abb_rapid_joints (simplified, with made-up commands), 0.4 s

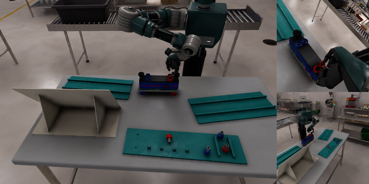R joints 108 34 -108 122 120 -102 -130, 339 -114 150, 12 -4 -99, -80 -60 -7, 16, tips 17 25 107, 17 69 108, 6 43 74, -10 40 66, -22 39 60. Torso joints 701. Base. Camera 1182 -19 751, -71 -24 -66, -29 96 -4
MoveAbsJ [108.2,33.6,-108.0,122.3,119.7,-101.7,-130.0], v10, fine, tool0;
g_MoveTo 16.0;
Set_thumb [17.0,25.1,106.9];
Set_index [16.9,68.9,108.1];
Set_middle [6.0,43.4,74.2];
Set_ring [-10.1,39.9,66.0];
Set_little [-21.6,39.3,59.9];
Set_torso [700.6];
Set_base [0.0,0.0,0.0];

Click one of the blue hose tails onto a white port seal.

MoveAbsJ [108.1,33.6,-108.0,122.4,119.7,-101.7,-130.0], v10, fine, tool0;
g_MoveTo 48.3;
Set_thumb [18.0,-0.3,124.6];
Set_index [14.6,97.8,125.5];
Set_middle [5.9,43.5,74.1];
Set_ring [-10.1,39.9,65.8];
Set_little [-21.5,39.4,59.4];
